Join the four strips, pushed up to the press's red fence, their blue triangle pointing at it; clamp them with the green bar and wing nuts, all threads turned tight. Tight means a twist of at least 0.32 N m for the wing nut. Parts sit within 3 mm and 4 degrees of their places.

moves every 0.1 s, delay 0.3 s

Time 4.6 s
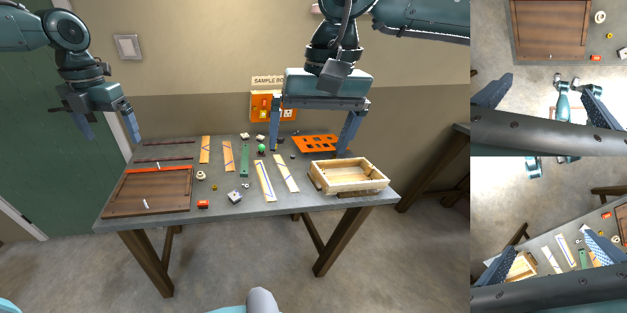C537 R534549321500600500401500513110e597506283 L428561346500600499599499488110e390503281 E507537

hold
B503501504
B511503515
B522506529
B532509543
B541513555
B547515564
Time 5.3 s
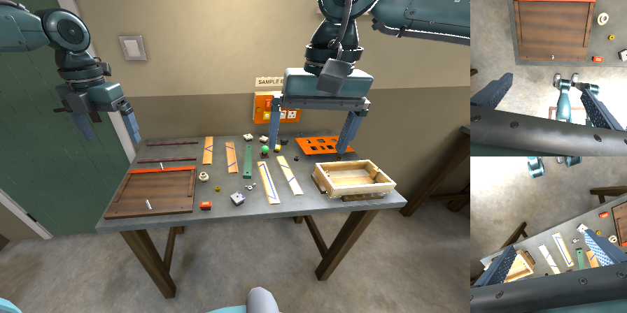C537 R534548321500600500401500513110e598506281 L428560346500600500599500488110e391503281 E507537

B551517569
B553518572
B553518572
B550516569
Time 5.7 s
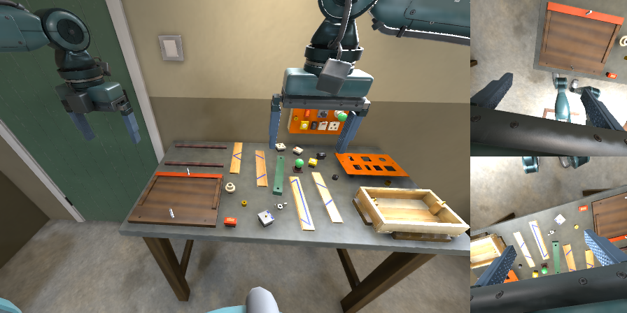C537 R534548321500600500401500513110e597506283 L428561346500600499599500488110e390503281 E507537

B546514563
B539512554
B530510542
B520506528
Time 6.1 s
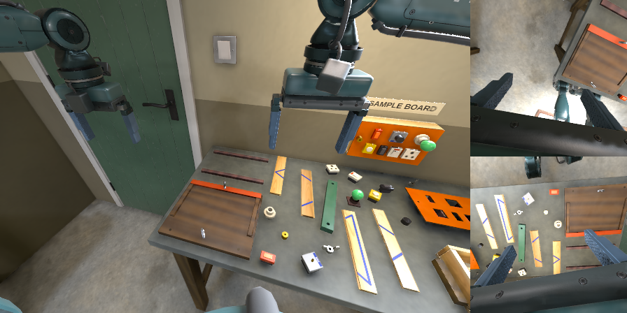C537 R534549321500600499401500513110e599505278 L428561345501600499599499488110e392503280 E507537

B510503513
hold
hold
hold
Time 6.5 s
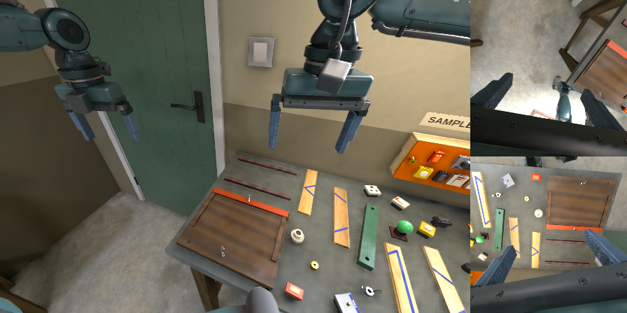C537 R534549321500600499401500513110e598505282 L428561345501600499599499488110e391503280 E507537

hold
hold
hold
hold
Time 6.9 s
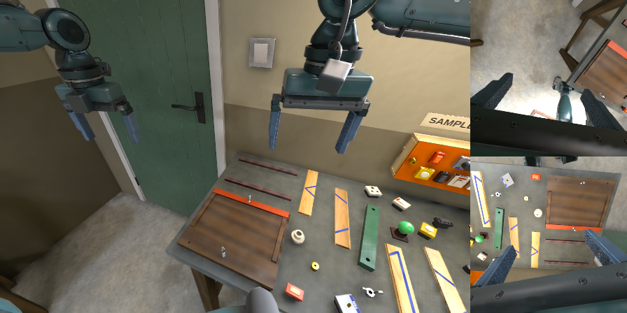C537 R534549321500600500401500513110e597506283 L428561346500600499599499488110e390503281 E507537

E488501
E462502
E428504
E402506
E391506
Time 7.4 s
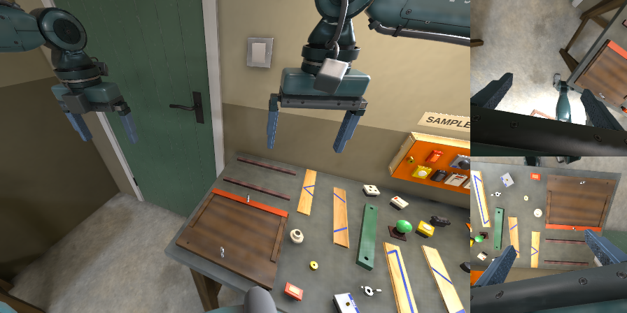C537 R532548321500600500401500510110e596505285 L425561344500600499600499490110e389503278 E505537

E401506
E429504
hold
hold
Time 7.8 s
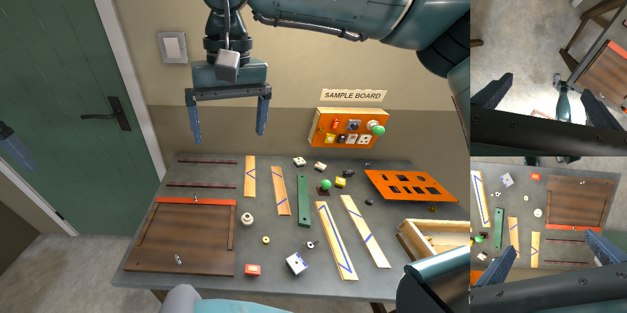C538 R493548326500600500404500471110e566505318 L386560305501600499595499530110e379503231 E482538

hold
hold
hold
hold
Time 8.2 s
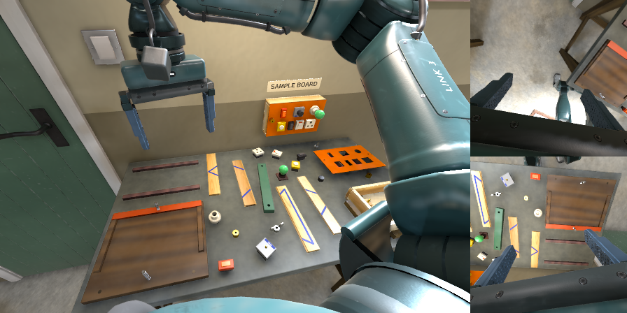C539 R475548324500600500411500453110e549505329 L374560283501600500588499547110e381502208 E472539

R500501501500500500460
R500508508500501500460
R501518516500503500460
R502527525500504500460
R502534531500505500464
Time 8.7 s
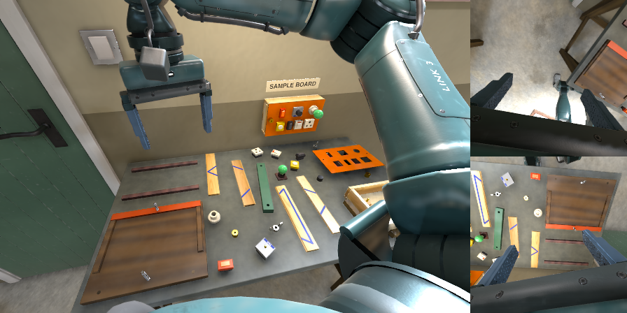C539 R475548324500600500412500453104e549505329 L374560283501600500588499547110e381502208 E472539

R502537534500506500500
R502538535500506500500
R503538535500506500500e502517506
R503538535501506501500
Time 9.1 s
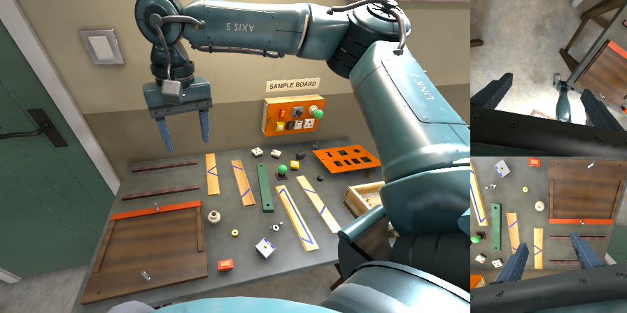C539 R476561335500600499409500459063e550511332 L374560283501600500588499547110e381502208 E472539

R502538535501506501500
R502538535500506500500
R502538534500505500500
R502538534501505500500
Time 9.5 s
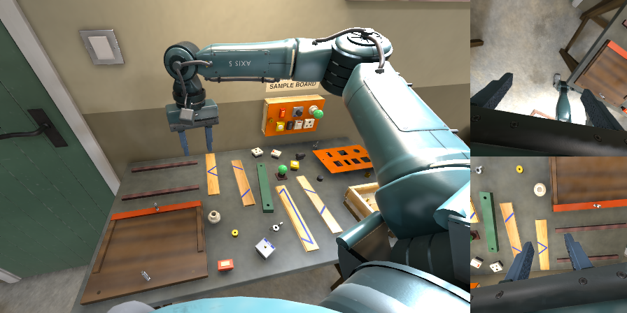C539 R477578351500600500405500468050e551519335 L374560283501600500588499547110e381502208 E472539

R502538534501506500500
R501539533501506501500
R502541531501505501500
R502541527500504500500
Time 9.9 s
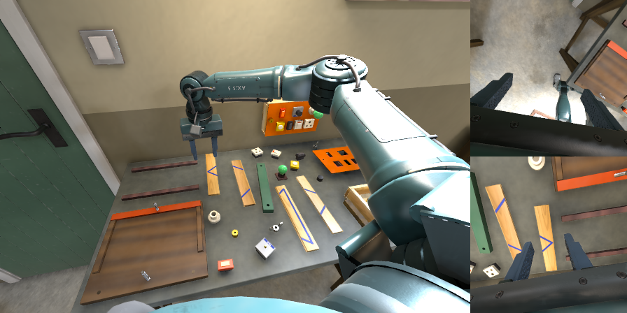C539 R478595366500600499403500476050e548529338 L374560283501600500588499547110e381502208 E472539

R501536517500503500500
R499529508
R499516502
R500505500
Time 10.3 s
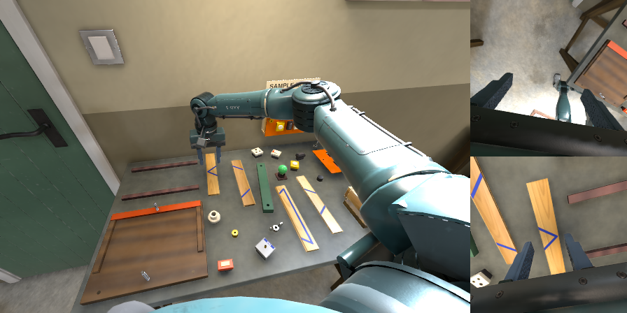C539 R479612378500600499401500483050e541540338 L374560283501600500588499547110e381502208 E472539

hold
hold
hold
hold
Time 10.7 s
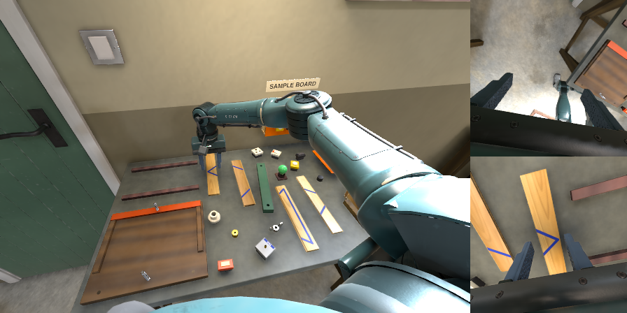C539 R480618379500600500401500484050e539544338 L374560283501600500588499547110e381502208 E472539

R500507498
R500515496
R500520497e497505499
R500519499e495506499
R500514500
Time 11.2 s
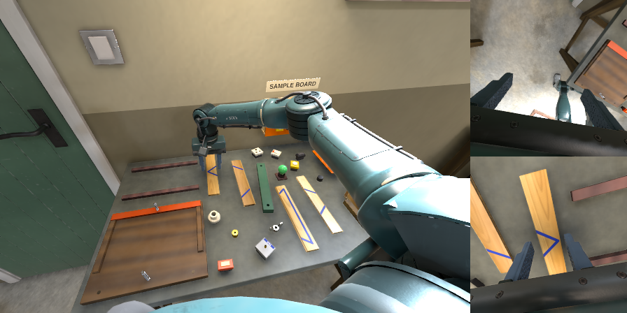C539 R479619379500600500401500484050e539545338 L374560283501600500588499547110e381502208 E472539

R500509500
R500504500
hold
R500500500500500500460
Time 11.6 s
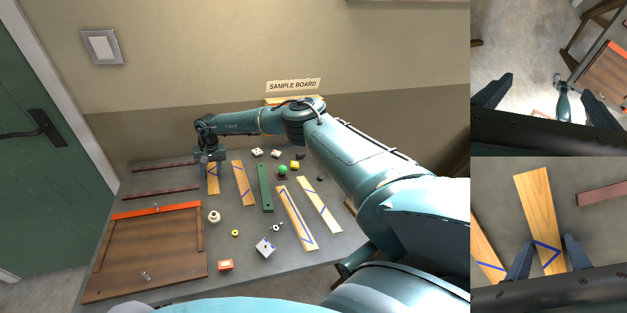C539 R480627378500600500401500484050e538548338 L374560283501600500588499547110e381502208 E472539

R500500500500500500460
R500500500500500500460
R500500500500500500460
hold
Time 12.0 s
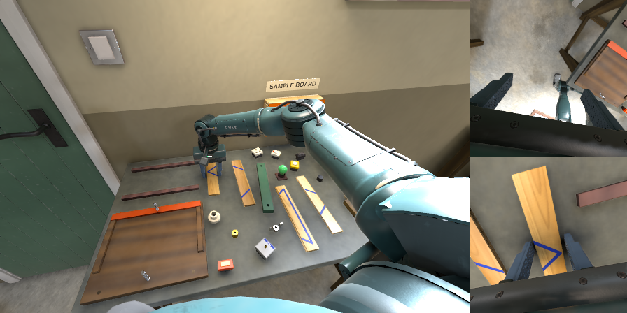C539 R480628378500600500401500484045e538548338 L374560283501600500588499547110e381502208 E472539

hold
R500489500
R500476500
R498463498500502500500
R495458492500506500500
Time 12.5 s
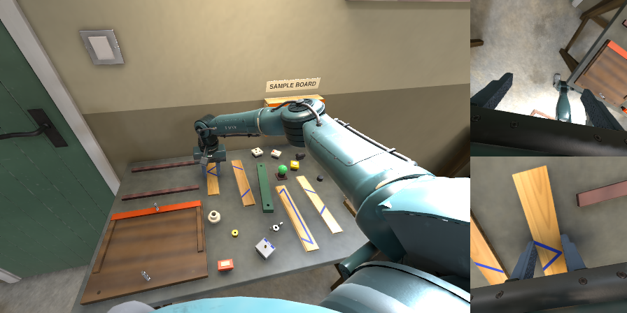C539 R479628378500600500401500484039e538548338 L374560283501600500588499547110e381502208 E472539

R485466480500516500500
R476480468500526499500
R472490462500531499500
R471495461500532500500
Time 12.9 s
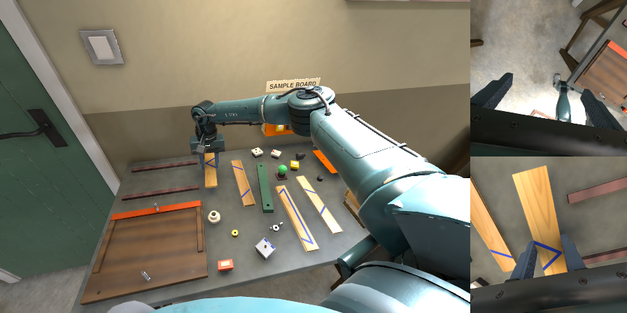C539 R478614377500600500401500488039e540541338 L374560283501600500588499547110e381502208 E472539

R471498461499532501500
R471499461499532501500e479493495
R471500461500532500500
R472500461500532500500
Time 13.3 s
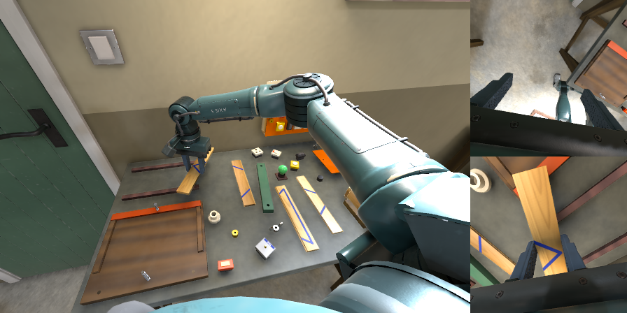C539 R469608364501600501403501524039e535536337 L374560283501600500588499547110e381502208 E472539

R472501461500532501500
R471502462500532501500
R471505462500531500500
R473509464499530500500
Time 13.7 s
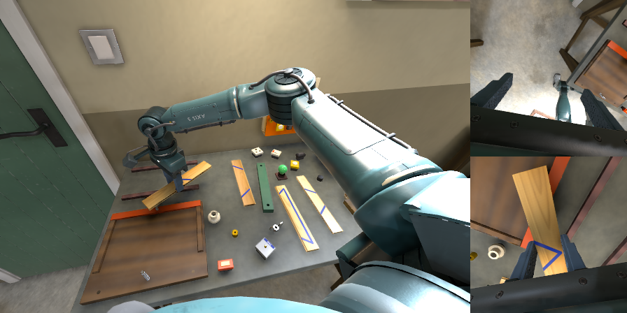C539 R454608345501600500429500571039e526533335 L374560283501600500588499547110e381502208 E472539

R481516473499523500500
R489519484500514500500
R495513493
hold
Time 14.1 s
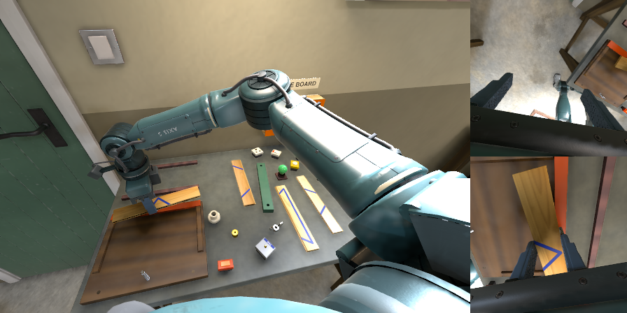C539 R442610328500600500468500595039e513533330 L374560283501600500588499547110e381502208 E472539

R500500500500500501500
hold
hold
R500510501500500499500
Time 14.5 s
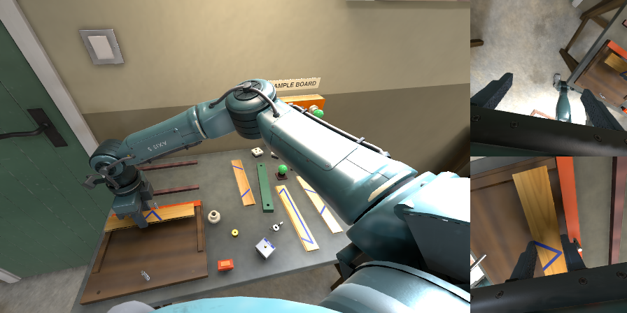C539 R439615324500600500480500598039e509536328 L374560283501600500588499547110e381502208 E472539

R500519502
R500519501
R500513501
R500508500
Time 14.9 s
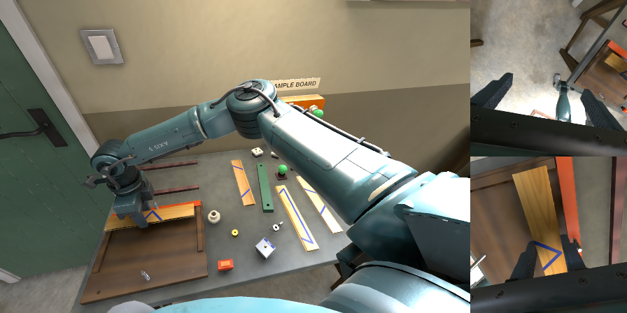C539 R438617324500600500480500598039e509537328 L374560283501600500588499547110e381502208 E472539

R500505500500500500510
R500503500500500500505
hold
hold
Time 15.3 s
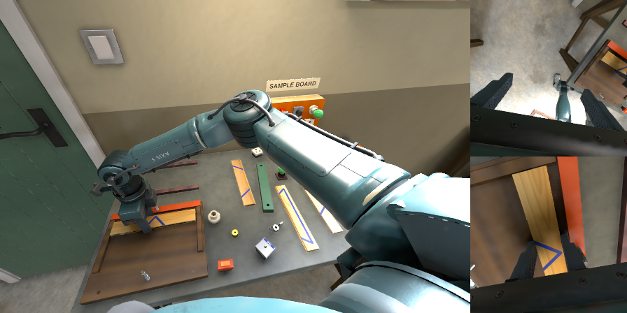C539 R439623325500600500480500598039e508541327 L374560283501600500588499547110e381502208 E472539

hold
hold
R500500500501500500500
R500498500507500502500
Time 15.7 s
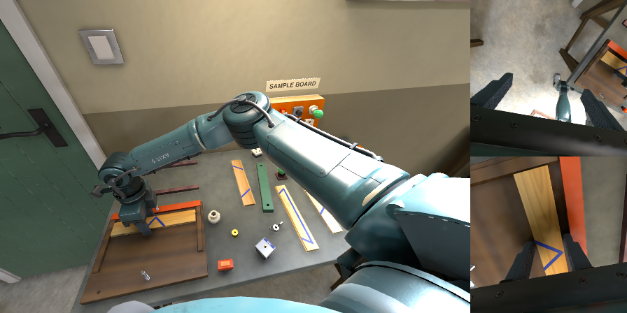C539 R439624324501600500481500598048e508541327 L374560283501600500588499547110e381502208 E472539

R500497499513500503500e497481497
R501495500516501503500
R501496501515500503500
R500497505509500502500
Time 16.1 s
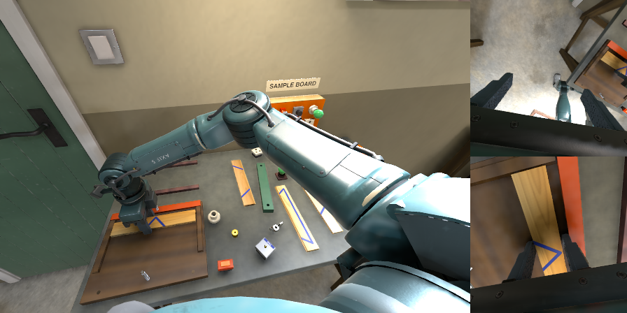C539 R439624325500600504481496598044e508540327 L374560283501600500588499547110e381502208 E472539

R499499508
R498500510
R498501508
R499501506
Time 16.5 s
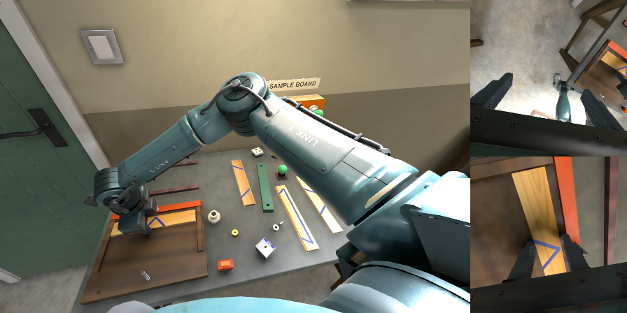C539 R439622325495597524481476595044e506533325 L374560283501600500588499547110e381502208 E472539

R499501504
R499500504
hold
hold
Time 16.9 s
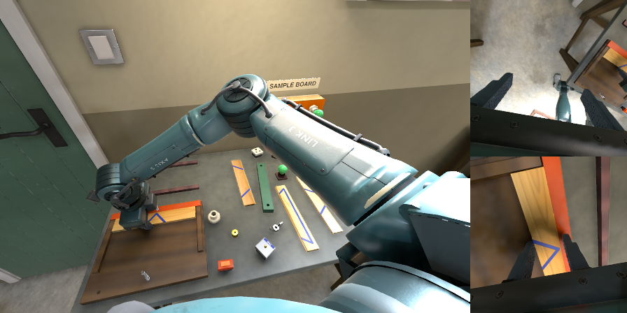C539 R438622328496597524482476595044e506534326 L374560283501600500588499547110e381502208 E472539

R500499501
R501496498
R501486496497500499500
R504476496492501499500
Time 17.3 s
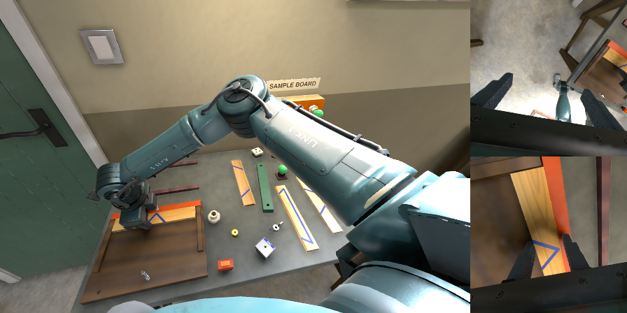C539 R438622329496597523481476595044e506534326 L374560283501600500588499547110e381502208 E472539

R520472501490507499500
R538474504490513499500
R550481507493516499500
R554490507495518499500
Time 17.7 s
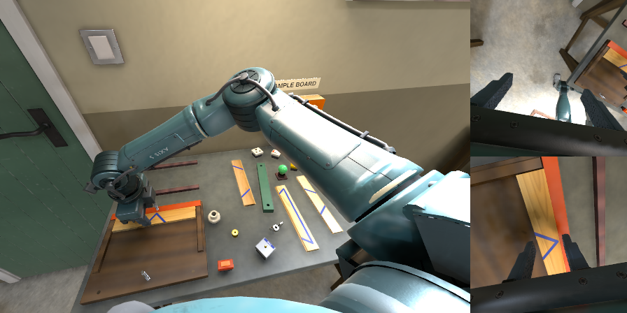C539 R439616327497598518482481597044e508532327 L374560283501600500588499547110e381502208 E472539

R556497508497519499500
R556499509498519500500e549489508
R556500509499519500500
R555500508499519500500
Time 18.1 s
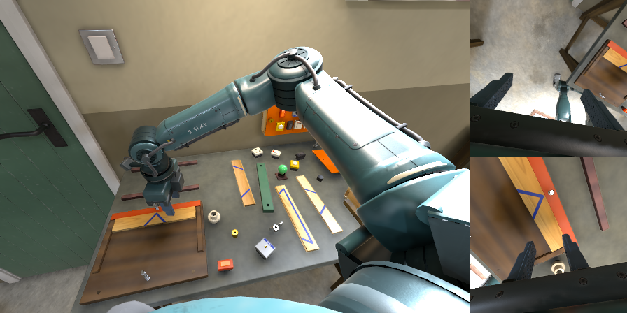C539 R461608330500600507507493599044e527525334 L374560283501600500588499547110e381502208 E472539

R555501508499519499500
R555501509499519500500
R555500509498519500500
R555500509499519500500e559513487
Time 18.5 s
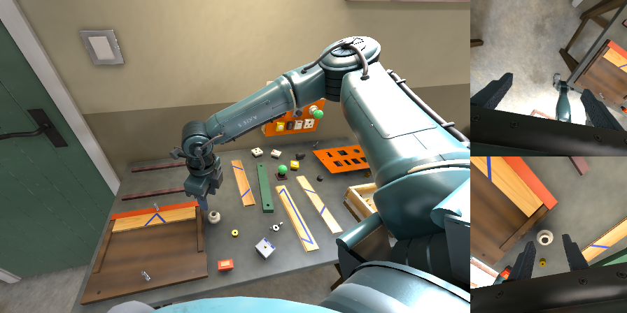C539 R482608333501600506532494595044e549522336 L374560283501600500588499547110e381502208 E472539

R554500509499518500500e561520482
R555500509499518500500e559522476
R555500509499519500500e555521471
R554501509499519500500e550522467
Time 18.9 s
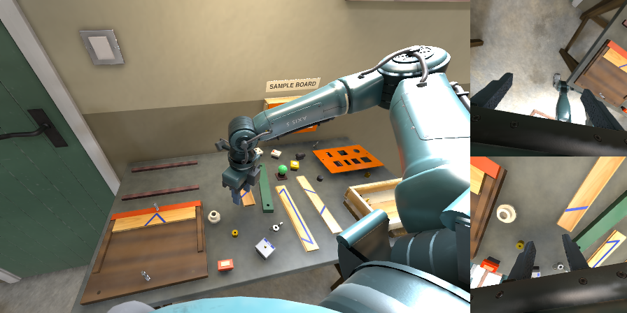C539 R509608337502600503561496579044e574525332 L374560283501600500588499547110e381502208 E472539

R554501509499519500500
R555500509500519500500
R555501510500518500500
R554503509499518500500
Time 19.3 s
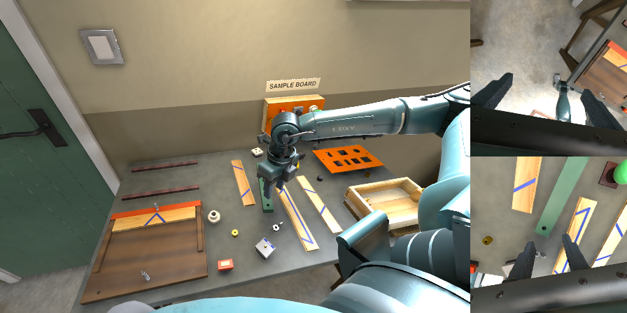C539 R530608341502600501578498562044e599534320 L374560283501600500588499547110e381502208 E472539

R553506509499518500500
R550511509500517501500
R535519506500512500500
R518523503500506500500
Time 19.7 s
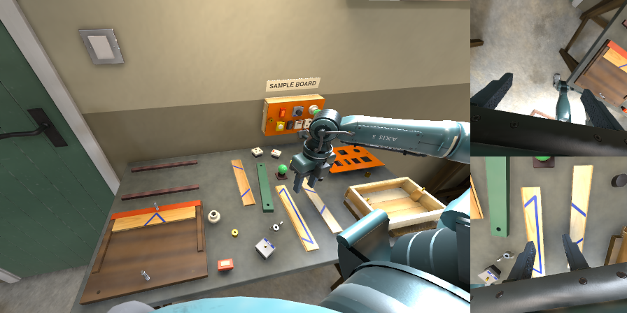C539 R554608344501600500592499538044e614543302 L374560283501600500588499547110e381502208 E472539

R506516502
R501505501500501500500
hold
hold
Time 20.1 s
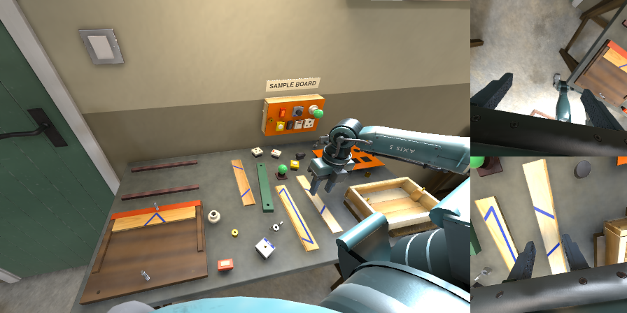C539 R570617346500600499598500520044e619546292 L374560283501600500588499547110e381502208 E472539

R500509500
R501518499501500499500
R501521499
R500519499500500500500
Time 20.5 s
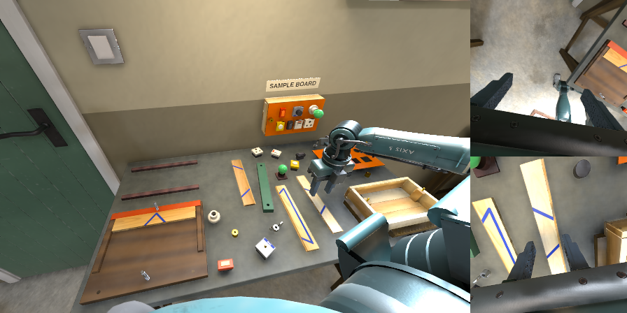C539 R570617347500600499598500520044e619546293 L374560283501600500588499547110e381502208 E472539

R500514500
R500509500
R500504501
hold
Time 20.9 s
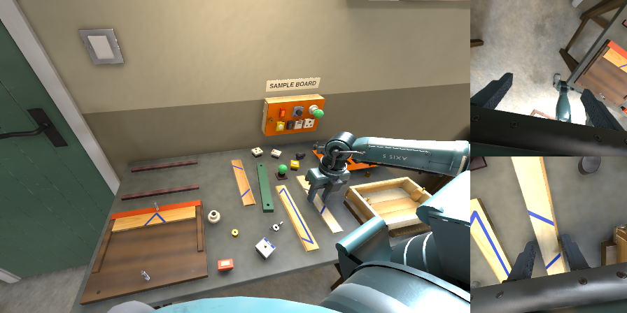C539 R571625347501600500598499520044e618546295 L374560283501600500588499547110e381502208 E472539

hold
R500500499500500500460
R500500499500500500460
R500500500500500500463
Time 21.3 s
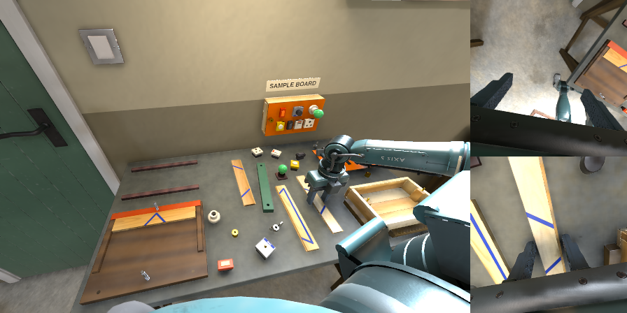C539 R571628347501600500598499519044e618545296 L374560283501600500588499547110e381502208 E472539

hold
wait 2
R500487500
R500473499
R498461496500499500500
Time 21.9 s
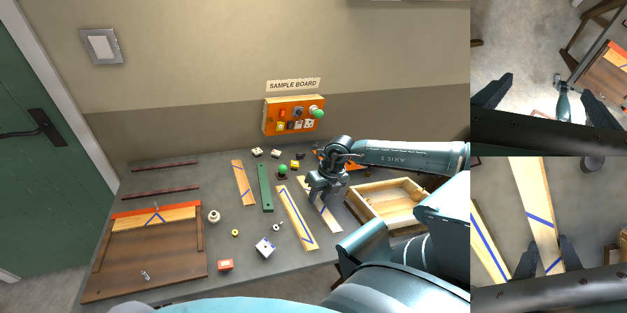C539 R571628346501600500598499519034e618545296 L374560283501600500588499547110e381502208 E472539

R496456490500496500500
R490466474500491500500
R482482460499486500500
R470494459499482500500
